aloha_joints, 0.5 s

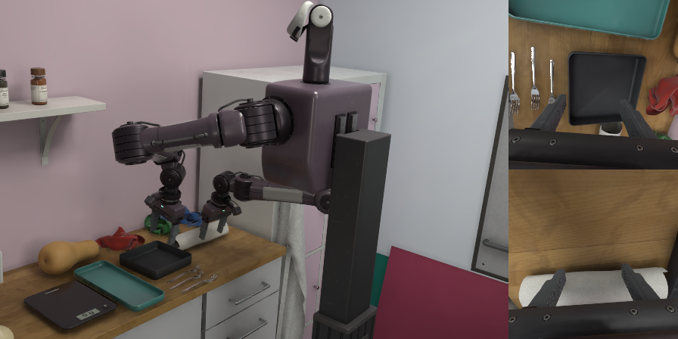R joints 4 3 -26 90 14 -79 13, 498 -90 940, 26 0 -96, 0 100 0, 80. L joints 74 42 -99 102 -66 -25 58, 474 159 1013, 21 0 -98, 98 3 21, 76. Torso joints 942. Base. Camera -764 1255 1708, 60 -75 -27, -77 -64 6
[1.298, 0.730, -1.726, 1.772, -1.153, -0.442, 1.004, 0.69, 0.069, 0.047, -0.453, 1.578, 0.238, -1.371, 0.223, 0.72, 0.942, 0.000, 0.000, 0.000]

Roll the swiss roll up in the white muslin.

[1.298, 0.729, -1.726, 1.771, -1.153, -0.442, 1.003, 0.69, 0.092, 0.033, -0.440, 1.540, 0.229, -1.361, 0.218, 0.72, 0.942, 0.000, 0.000, 0.000]
